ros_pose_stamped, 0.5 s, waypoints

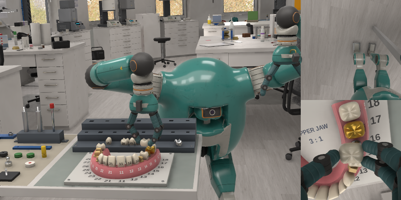R 594 -264 96, -1 -1 -100, 38 92 -1, 27, tips 0 -22 145, 12 22 146, -12 21 146. L 500 200 208, 0 0 -100, 0 -100 0, 126, tips 0 75 145, 12 -74 147, -12 -74 147. Base. Camera 1867 -270 510, -97 2 -22, 3 100 -4
right_pose: {position: {x: 0.5939, y: -0.2644, z: 0.0960}, orientation: {x: -0.194, y: -0.981, z: 0.005, w: 0.004}}
right_gripper: {position: 0.0266}
right_thumb: {thumb_x: 0.0000, thumb_y: -0.0224, thumb_z: 0.1453}
right_index: {index_x: 0.0115, index_y: 0.0220, index_z: 0.1465}
right_middle: {middle_x: -0.0115, middle_y: 0.0206, middle_z: 0.1465}
left_pose: {position: {x: 0.4996, y: 0.1999, z: 0.2080}, orientation: {x: 1.000, y: 0.000, z: 0.000, w: 0.001}}
left_gripper: {position: 0.1261}
left_thumb: {thumb_x: 0.0000, thumb_y: 0.0751, thumb_z: 0.1454}
left_index: {index_x: 0.0115, index_y: -0.0740, index_z: 0.1466}
left_middle: {middle_x: -0.0115, middle_y: -0.0740, middle_z: 0.1465}
base: {forward: 0.0000, left: 0.0000, turn_left: 0.000}

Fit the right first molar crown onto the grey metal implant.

right_pose: {position: {x: 0.6004, y: -0.2594, z: 0.0881}, orientation: {x: -0.196, y: -0.981, z: 0.004, w: 0.001}}
right_gripper: {position: 0.0126}
right_thumb: {thumb_x: 0.0000, thumb_y: -0.0192, thumb_z: 0.1440}
right_index: {index_x: 0.0115, index_y: 0.0180, index_z: 0.1455}
right_middle: {middle_x: -0.0115, middle_y: 0.0166, middle_z: 0.1455}
left_pose: {position: {x: 0.5001, y: 0.1994, z: 0.2085}, orientation: {x: 1.000, y: 0.001, z: 0.000, w: 0.000}}
base: {forward: 0.0000, left: 0.0001, turn_left: 0.000}
